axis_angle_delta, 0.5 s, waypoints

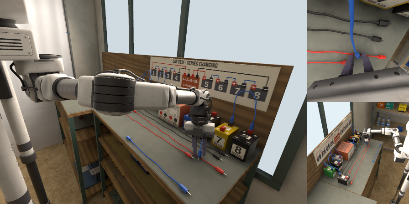R 697 -377 27, -9 -23 -97, 41 -90 17, 25. Base. Camera 236 -636 410, 59 74 -33, 79 -61 4

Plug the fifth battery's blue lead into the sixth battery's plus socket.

position: 0.1 0.0 0.8; rotation: 0.55 -0.77 -0.32 1.6; gripper: 0.0
base: 0.0 0.0 0.0
